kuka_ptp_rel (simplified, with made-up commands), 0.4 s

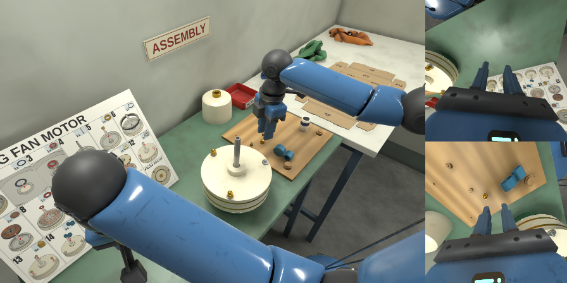R joints -11 9 90 1 -99 -55, 486 -132 93, 0 2 -100, -91 41 1, 25. L joints 23 3 112 7 -111 -50, 440 340 176, 13 -7 -99, 50 87 0, 34. Torso joints 788. Base. Camera 198 372 618, 51 -49 -71, -72 -70 -3

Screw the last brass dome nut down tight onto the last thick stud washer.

R: PTP_REL {A1 3.14, A2 2.34, A3 -9.01, A4 -0.51, A5 6.47, A6 -13.44}
